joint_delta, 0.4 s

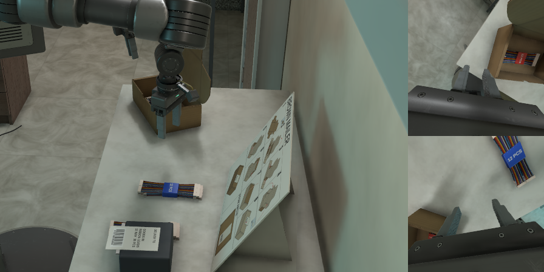R joints 88 40 -118 117 -64 -14 37, 422 -274 116, 0 0 -100, -79 -61 0, 66. L joints 85 32 -109 113 -62 -19 -14, 472 177 132, 14 -14 -98, -3 -99 14, 29. Torso joints 824. Base. Camera -102 -1604 1010, 36 76 -54, 91 -41 3

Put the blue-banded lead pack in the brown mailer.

R499668446528548467143500 L498500499498502499497500 T501 B500500500
